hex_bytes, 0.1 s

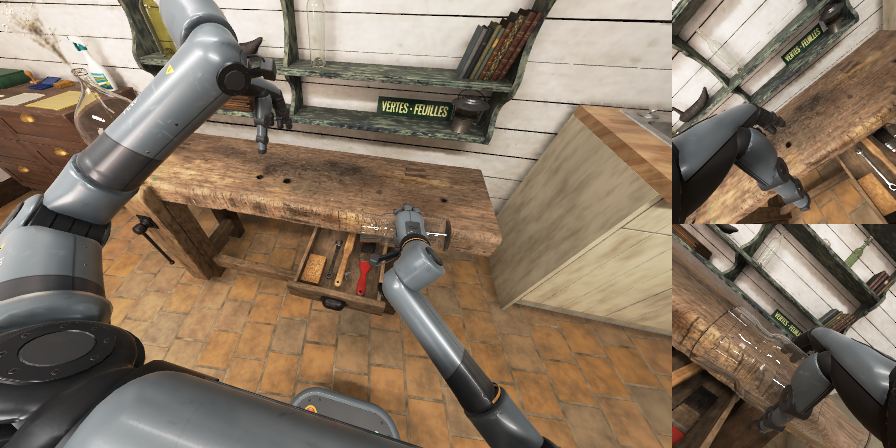R 182 498 426, 11 85 51, 11 -52 85, 95, tips 17 -12 122, 29 103 125, 6 96 126, -17 97 122. L -139 244 489, 0 100 0, -24 0 -97, 96, tips 17 13 122, 29 -106 123, 6 -107 125, -18 -107 121. Camera 1308, 0 74 67, 100 0 0

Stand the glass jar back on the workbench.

8098717AA8008C08732A2800800800800800800800800800800800800800800800800800800000800800800800800800800800800800800800
